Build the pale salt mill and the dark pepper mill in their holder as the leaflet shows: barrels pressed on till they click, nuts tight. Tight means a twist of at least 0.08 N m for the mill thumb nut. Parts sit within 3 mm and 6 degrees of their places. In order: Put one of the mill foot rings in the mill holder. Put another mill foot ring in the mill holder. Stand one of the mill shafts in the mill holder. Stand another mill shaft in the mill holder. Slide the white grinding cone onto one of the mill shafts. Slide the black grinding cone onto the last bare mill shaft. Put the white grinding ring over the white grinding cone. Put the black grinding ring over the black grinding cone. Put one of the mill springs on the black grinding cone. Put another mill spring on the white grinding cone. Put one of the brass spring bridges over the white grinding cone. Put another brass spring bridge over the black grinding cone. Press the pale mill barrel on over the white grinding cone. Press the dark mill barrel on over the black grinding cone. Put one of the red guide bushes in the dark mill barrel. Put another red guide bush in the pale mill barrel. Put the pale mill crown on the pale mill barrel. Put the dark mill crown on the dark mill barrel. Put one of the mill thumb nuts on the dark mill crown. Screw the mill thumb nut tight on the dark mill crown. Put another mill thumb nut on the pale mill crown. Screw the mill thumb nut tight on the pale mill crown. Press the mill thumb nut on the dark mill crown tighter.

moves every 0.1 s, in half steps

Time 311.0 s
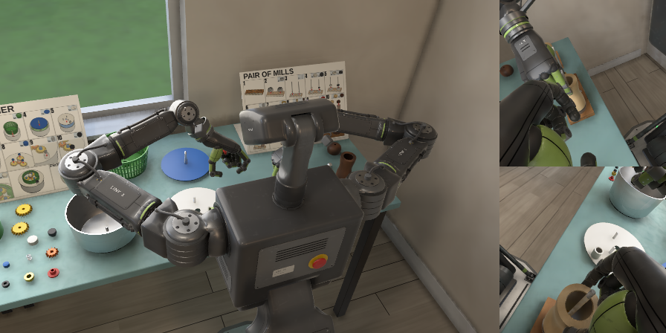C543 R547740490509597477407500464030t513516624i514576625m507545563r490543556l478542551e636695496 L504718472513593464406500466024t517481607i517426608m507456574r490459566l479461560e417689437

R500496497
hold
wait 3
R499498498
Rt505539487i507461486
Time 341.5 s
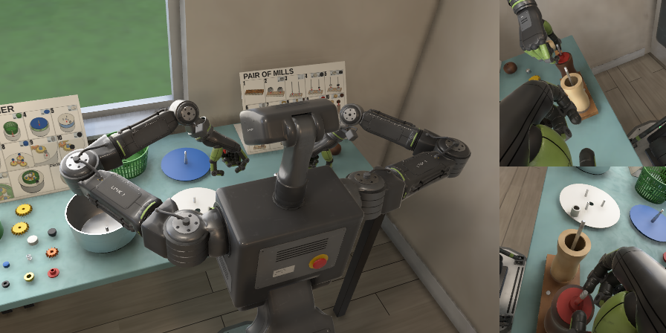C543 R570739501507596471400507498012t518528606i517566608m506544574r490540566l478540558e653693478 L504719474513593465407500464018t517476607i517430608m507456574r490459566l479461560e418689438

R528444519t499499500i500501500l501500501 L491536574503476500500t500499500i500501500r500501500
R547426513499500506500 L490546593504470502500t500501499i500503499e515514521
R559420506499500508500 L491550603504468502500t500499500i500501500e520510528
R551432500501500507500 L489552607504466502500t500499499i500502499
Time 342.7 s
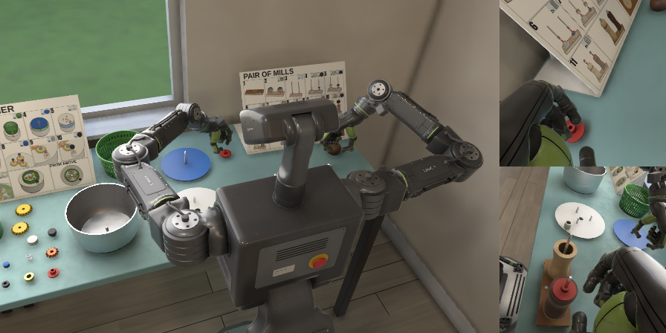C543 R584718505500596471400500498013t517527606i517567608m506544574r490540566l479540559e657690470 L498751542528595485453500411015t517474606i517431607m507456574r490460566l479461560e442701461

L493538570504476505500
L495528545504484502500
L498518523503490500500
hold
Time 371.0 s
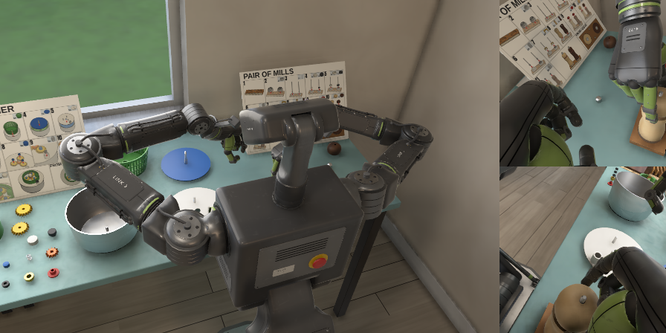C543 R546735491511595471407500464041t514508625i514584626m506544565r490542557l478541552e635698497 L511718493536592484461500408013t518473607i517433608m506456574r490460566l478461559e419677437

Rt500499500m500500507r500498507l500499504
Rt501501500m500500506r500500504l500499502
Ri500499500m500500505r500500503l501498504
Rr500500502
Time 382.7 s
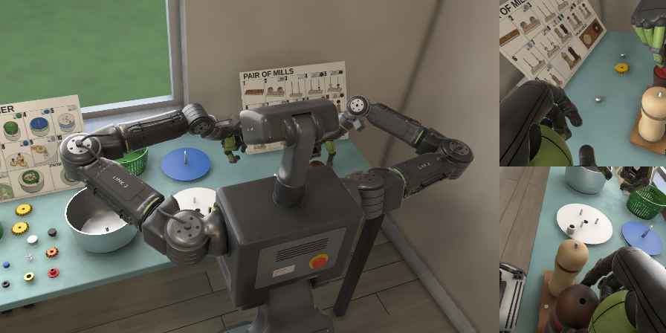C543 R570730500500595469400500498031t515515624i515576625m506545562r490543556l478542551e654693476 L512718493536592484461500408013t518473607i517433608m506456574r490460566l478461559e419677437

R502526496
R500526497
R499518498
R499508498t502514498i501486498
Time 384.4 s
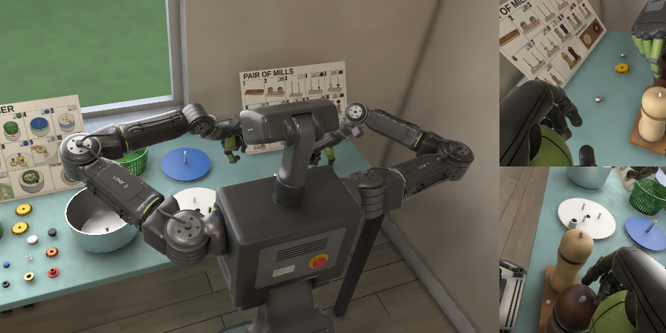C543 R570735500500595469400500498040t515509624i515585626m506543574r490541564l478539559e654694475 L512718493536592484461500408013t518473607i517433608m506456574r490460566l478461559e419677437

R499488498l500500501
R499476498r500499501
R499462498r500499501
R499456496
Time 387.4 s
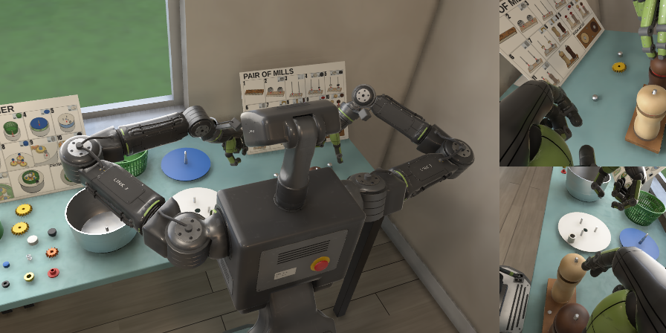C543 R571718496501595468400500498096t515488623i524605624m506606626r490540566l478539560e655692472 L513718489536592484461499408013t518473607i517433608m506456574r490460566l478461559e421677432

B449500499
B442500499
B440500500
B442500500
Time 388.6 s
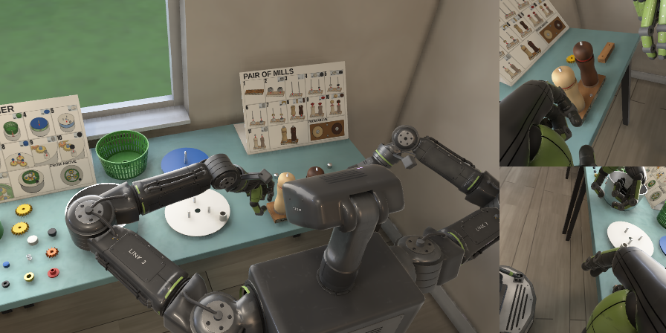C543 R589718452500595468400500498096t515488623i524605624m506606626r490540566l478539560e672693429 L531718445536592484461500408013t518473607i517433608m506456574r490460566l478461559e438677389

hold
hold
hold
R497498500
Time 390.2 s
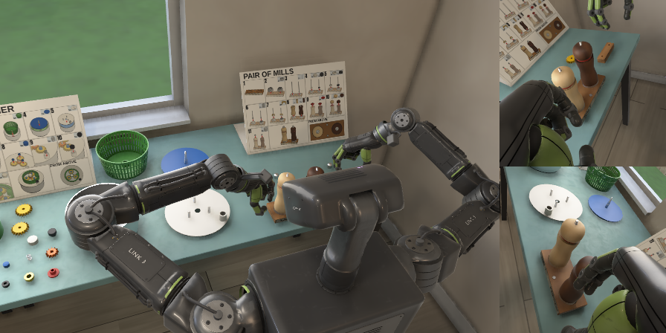C543 R592723491492598481407500537041t515517625i524572626m506574626r490540566l478539560e665696438 L531718445536592484461500408013t518473607i517433608m506456574r490460566l478461559e438677389

R507552597512532496500t500499500i500498500m500499500e479510522
R507556597511532494500t500503499i500494499m500497499r500500499l501500499e473512527
R507558595511534494500t500503500i500499500m500498500r499500500l501500500
R507558595511534494500t500507499i500497499m500497499r500500499
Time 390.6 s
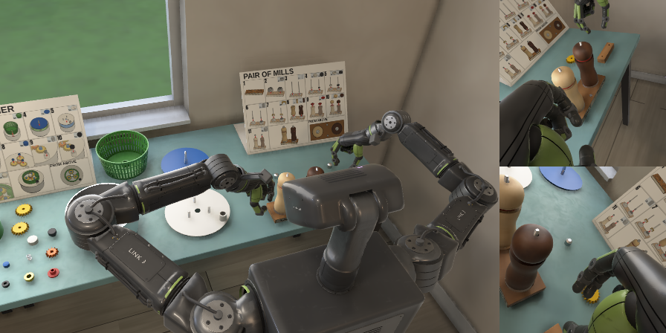C543 R593735514492599489419500558032t515522624i524568625m506570625r490540566l479539559e659698444 L531718445536592484461500408013t518473607i517433608m506456574r490460566l478461559e438677389

R507560595509532492500t501512498i499496499m500495498r500500498l500500498
R506560596511532491500t500501500i500501500m501500500r500500501l500500501
R506558593509532492500m500501501r500500501l500500501
R506558587508530491500
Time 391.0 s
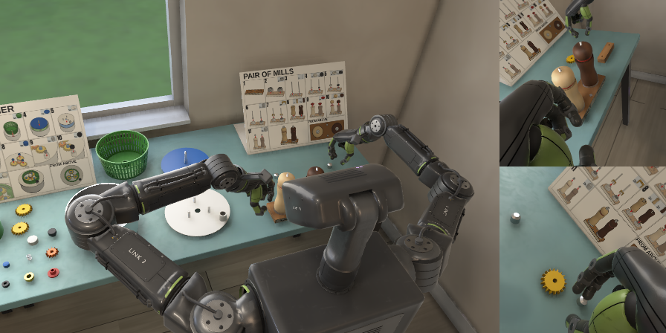C543 R595748535495600496435500576026t515527624i523568625m507568625r490540566l479539560e647703452 L531718445536592484461500408013t518473607i517433608m506456574r490460566l478461559e438677389

R504550572507524492500
R503540554506520495500
R502528534505514496500
R501516517
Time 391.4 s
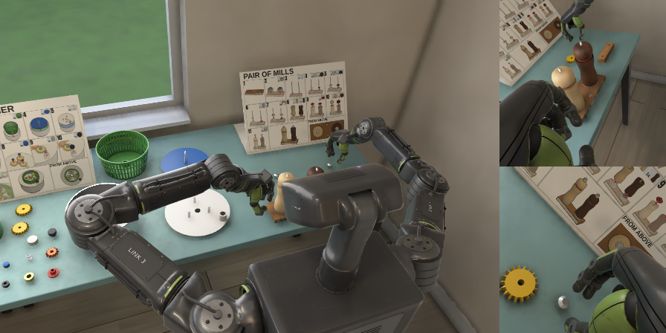C543 R596758548498600499447500585029t515525624i524569625m506569625r490540566l479539560e636706458 L531718445536592484461500408013t518473607i517433608m506456574r490460566l478461559e438677389

R499506506503502497500
hold
hold
hold
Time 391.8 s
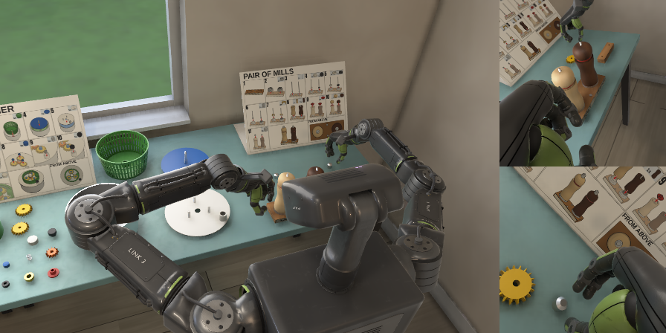C543 R596759549499600500448500585029t515525624i524569625m506569625r490540566l479539560e635707458 L531718445536592484461500408013t518473607i517433608m506456574r490460566l478461559e438677389

R493508498
R486518499
R483528498500502500500
R489532499m500499500
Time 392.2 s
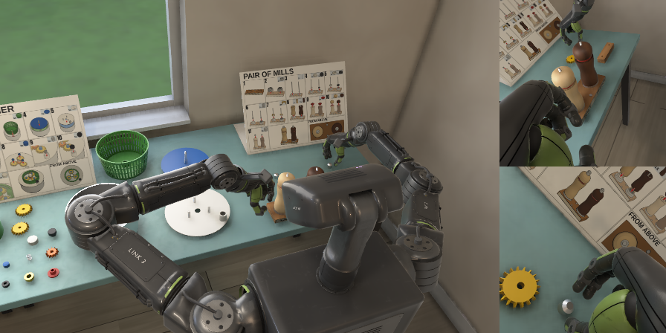C543 R593763549499600500449500586029t515525624i524569625m506569625r490540566l479539560e633709458 L531718445536592484461500408013t518473607i517433608m506456574r490460566l478461559e438677389

R495528497t500505499i500498500m500497499r500500499l500500499
R497516497t500502500i500497500m500497500r500501500
R497506497t500505499i500498499m500498499r500500499
Rt500498500i500501500m500501500r500500501
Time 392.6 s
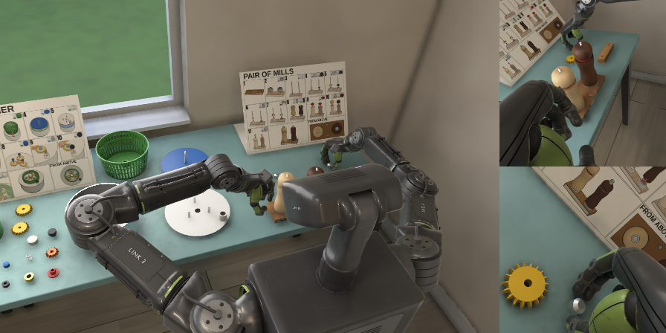C543 R593768549499600500449500586024t515528624i524566625m506566625r490540566l478539559e631711458 L531718445536592484461500408013t518473607i517433608m506456574r490460566l478461559e438677389

Rt500504499i500498499m500498499r500500499
Rt500501501i500498501m500496501r500500501l500500501
Rt500502501
Rt500501501i500498501m500496501
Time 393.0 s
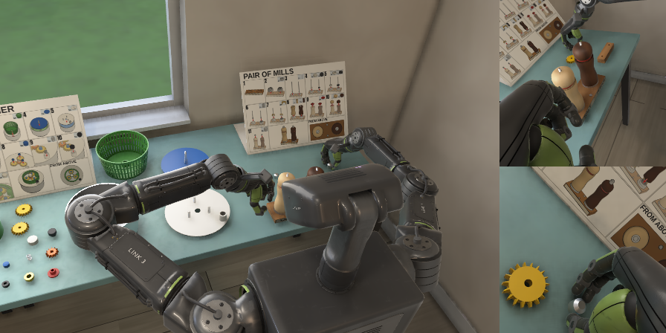C543 R593768549499600500449500586019t515530624i524565626m506563626r490540566l478539560e631711458 L531718445536592484461500408013t518473607i517433608m506456574r490460566l478461559e438677389

Rt500504500i500495500m500495500
Rt500504500i500494500m500494500
Rt500504500i500494500m500494500
Rt500499500i500494500m500499499
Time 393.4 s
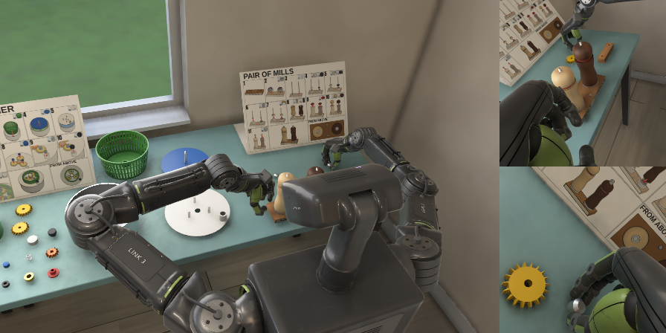C543 R593768549499600500449500586012t515532625i524559626m506559627r490540566l478539560e631711458 L531718445536592484461500408013t518473607i517433608m506456574r490460566l478461559e438677389

Ri500494500m500500499
Ri500494500
Rt500507499i500499499m500496499r500500499l501500499
Rt501513497i499498498m500494498r500500497l501500498
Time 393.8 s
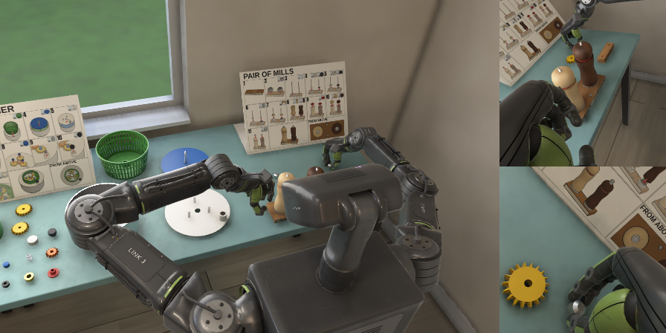C543 R593768549499600500449500586011t515531625i524556626m506558625r490540566l479539560e631711458 L531718445536592484461500408013t518473607i517433608m506456574r490460566l478461559e438677389

Rt501511498m500495499l501500497
Rt501510497i499497498m500495498r500500497
Rt501510497i499495498m499494497r500500497l501500497
Rm499493497r500500497
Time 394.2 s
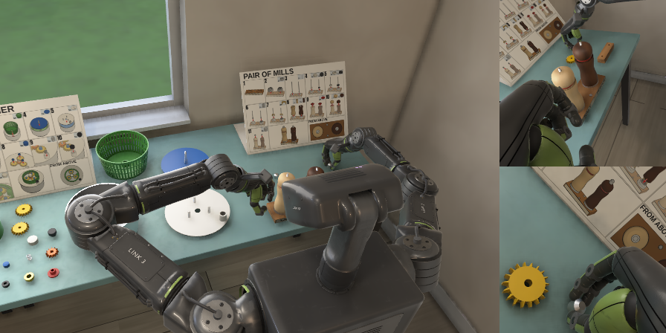C543 R593768549499600500449500586010t516533624i524557625m506558626r490540562l479539556e631711458 L531718445536592484461500408013t518473607i517433608m506456574r490460566l478461559e438677389

Rr500500497l500500498
Rt500510497r500500497l500500498
Rl500500498
Rr500501497l500501498
hold
R500494497
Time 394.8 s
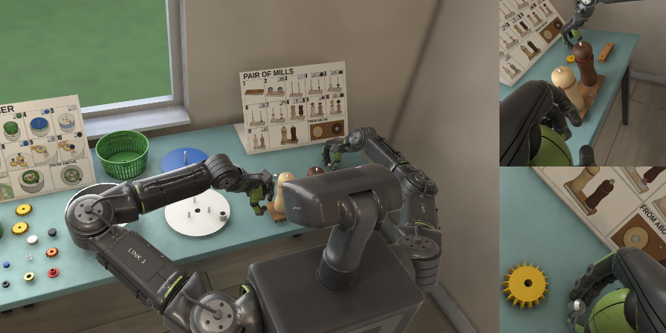C543 R593768549499600500449500586010t516533624i524556625m506558626r490541558l479540553e631711458 L531718445536592484461500408013t518473607i517433608m506456574r490460566l478461559e438677389

Rr499501499l500501498
hold
hold
R497492497r500501499l500501499
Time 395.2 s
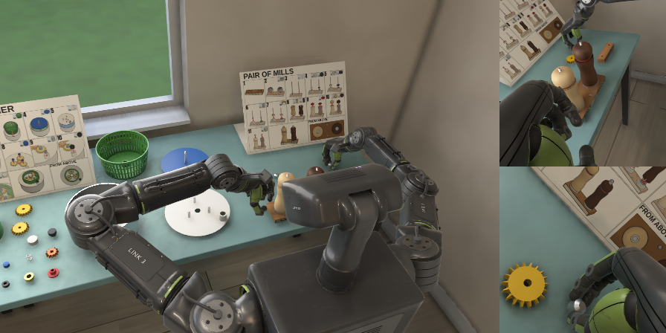C543 R593768549499600500449500586010t516533624i524556625m506558626r490541557l478541551e631711458 L531718445536592484461500408013t518473607i517433608m506456574r490460566l478461559e438677389

R498484494500496500500
R494470489500490500500e509482498
R489458483500482500500
R483442473500472500500
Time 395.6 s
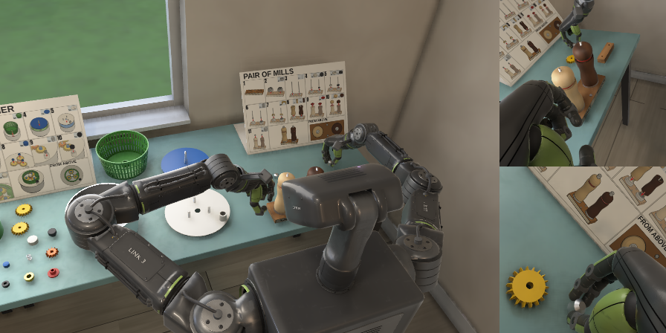C543 R592763548499600500443500582010t516533624i524556625m506558626r490542556l478542551e634708458 L531718445536592484461500408013t518473607i517433608m506456574r490460566l478461559e438677389

R477434462500462500500
R473426457500454500500
R469426453500448500500t500512496i499495498m500492496r500501500
R467426450498444501500t501514496i498494498m500491496
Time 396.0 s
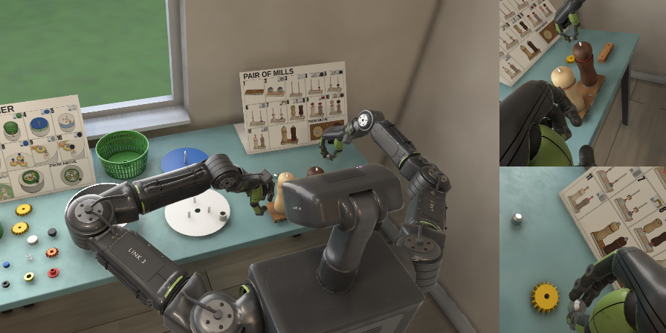C543 R587748539500600501419499559009t515533624i524556625m506558626r490542556l478542551e637703458 L531718445536592484461500408013t518473607i517433608m506456574r490460566l478461559e438677389

R466430448498444501500
R463432445500444500500
R462436441500446500500
R458440436498446501500t500515495
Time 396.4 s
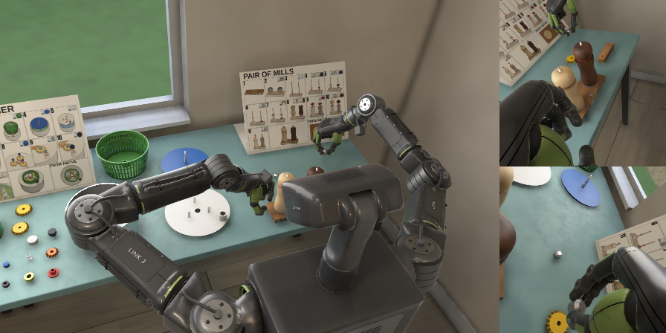C543 R579734527499600501402499521009t516533624i523556625m506558625r490543556l478542550e636699459 L531718445536592484461500408013t518473607i517433608m506456574r490460566l478461559e438677389

R457448434497446500500e479480509
R455456431499446498500e481482508
R457466432499450498500e482490507
R464476439497458500500e482494507
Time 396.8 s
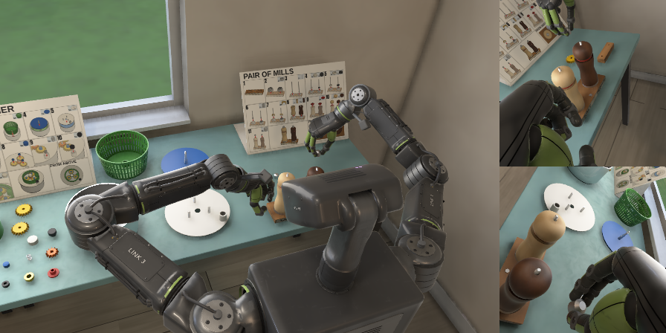C543 R571725513500600501402500482009t515533624i523556625m506558626r490543556l478542550e633696460 L531718445536592484461500408013t518473607i517433608m506456574r490460566l478461559e438677389

R471482449498466501500
R481490464498478501500
R491496476498488501500t500510497i500496499m500493496
hold
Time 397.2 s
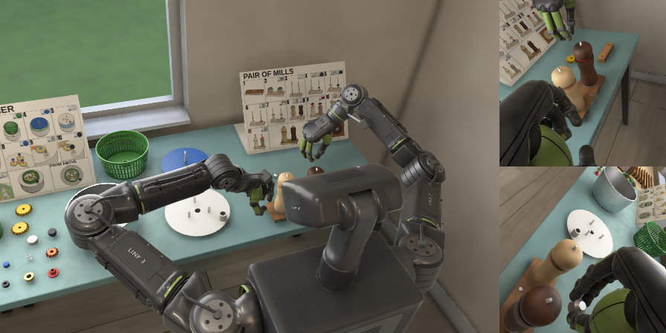C543 R567723505499600500407499464009t515533624i523557625m506558626r490543556l478542550e632696461 L531718445536592484461500408013t518473607i517433608m506456574r490460566l478461559e438677389

hold
hold
hold
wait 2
R499498496
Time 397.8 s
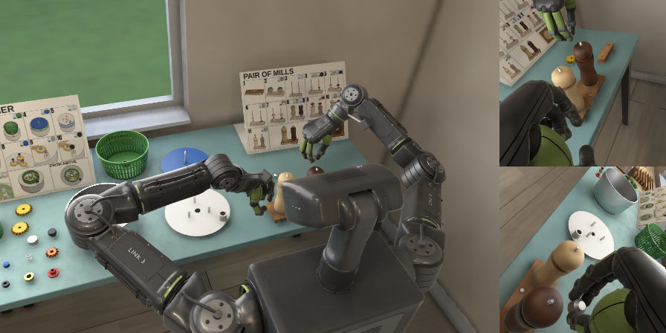C543 R567723505499600500407499464010t515533624i524556625m507558625r490543556l478542550e632696461 L531718445536592484461500408013t518473607i517433608m506456574r490460566l478461559e438677389

R502498490
R506498488
R506498488
R503498487
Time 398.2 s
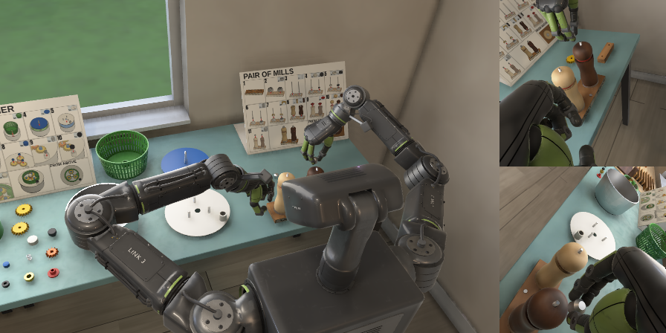C543 R568723503499600500407499464010t515533624i524556625m507558625r490543556l478542550e634697460 L531718445536592484461500408013t518473607i517433608m506456574r490460566l478461559e438677389

R503498487
R506498488
R506498488
R504498486
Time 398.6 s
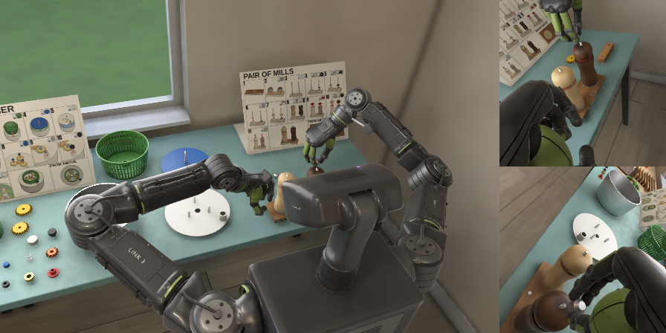C543 R569723501499600500407499464010t515533624i524556625m507558625r490543556l478542550e636697459 L531718445536592484461500408013t518473607i517433608m506456574r490460566l478461559e438677389

R503498487
R504498489
R506500488
R504500489
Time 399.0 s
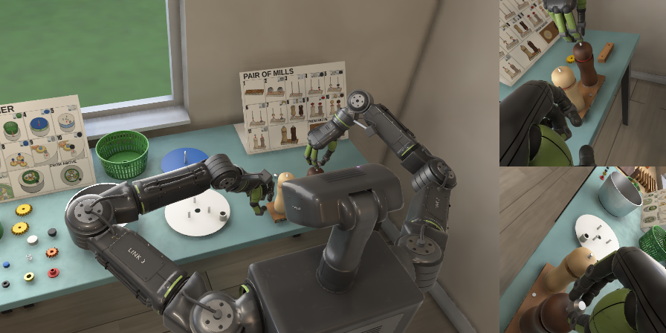C543 R570724499499600500407499464010t515533624i524556625m507558625r490543556l478542550e638698458 L531718445536592484461500408013t518473607i517433608m506456574r490460566l478461559e438677389

R501502494
R499504496t501510497m499492497
R499506498
R499506498
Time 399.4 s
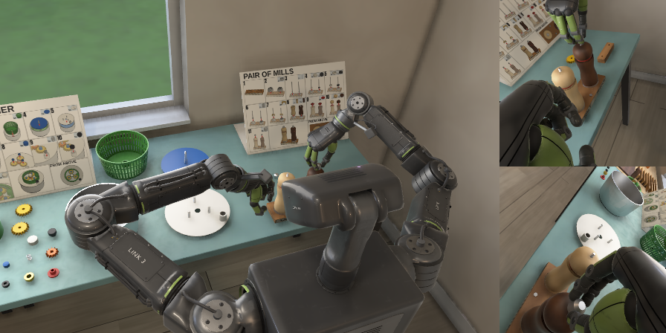C543 R570725499499600500407499464010t516533624i524556625m506558625r490543556l478542550e639698457 L531718445536592484461500408013t518473607i517433608m506456574r490460566l478461559e438677389

R500506497
R499504496
hold
R500500497
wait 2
R500504500t501517495i498493498m499490496
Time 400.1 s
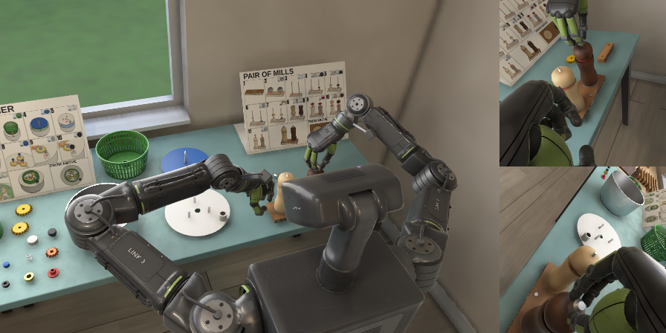C543 R570726499499600500407499464009t516532624i524556625m506557625r490543556l478542550e639699457 L531718445536592484461500408013t518473607i517433608m506456574r490460566l478461559e438677389

R498508501500506497500t501519494i498492497m499489495
R498508501500542497500
R500508500502580499500
R503508497500598500500e567494459
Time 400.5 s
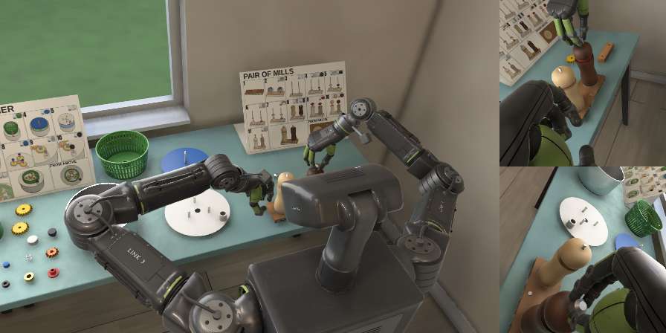C543 R570726499500600500400500493008t515533624i524555625m505557625r490543556l478542550e645699454 L531718445536592484461500408013t518473607i517433608m506456574r490460566l478461559e438677389

R503508497500602500500e555488463
R500508497500600500500e541484472
R500508497500598500500e523488484
R500508497500596500500
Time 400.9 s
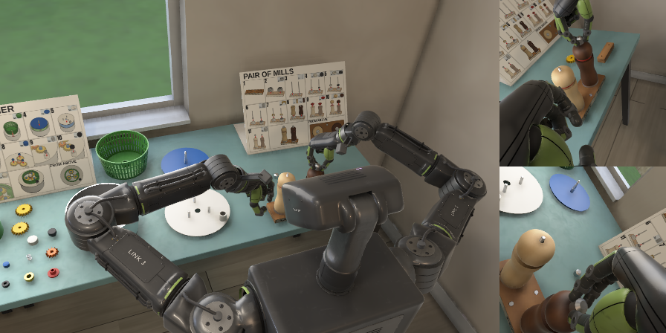C543 R570727499500600500422500563007t514533624i524555625m505556625r490543556l478542550e654696449 L531718444536592484461500408013t518473607i517433608m506456574r490460566l478461559e438678389

R500506497500596500500
R499508498500598500500
R497508497500602500500
R497508497500604500500
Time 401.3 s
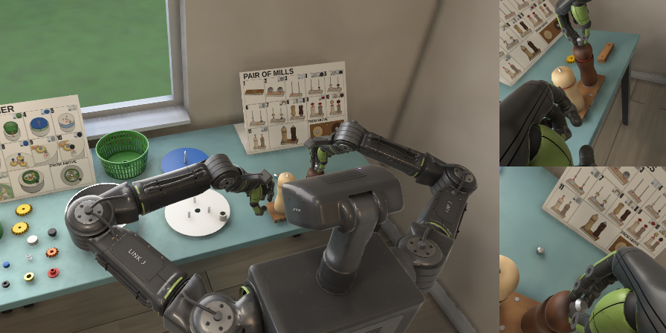C543 R570727499499600500484500599007t514534624i524555625m505556625r490543556l478542550e647696453 L531718445536592484461500408013t518473607i517433608m506456574r490460566l478461559e438677389

R499508498500600497500t503516495i498494498m500492496
R500504497500568497500t501507498i499498499m500496498
R499498496500528497500t500499500i500501500m500501500e476494512
R502494496t500497500i500503500m500503500
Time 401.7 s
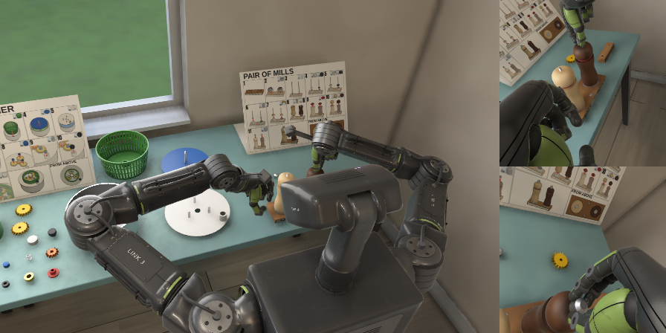C543 R570727499499600501532500595009t514533624i524556625m505557625r490543556l478542550e636695459 L530718445536592484461500408013t518473607i517433608m506456574r490460566l478461559e438677389

R502490496500498500500t500496500i500504500m500504500e504482499
R500488497500462500500e534478485
R500490497500418500500
R502496496500394500500t501500500i500504500m500502500r500498503l500498503
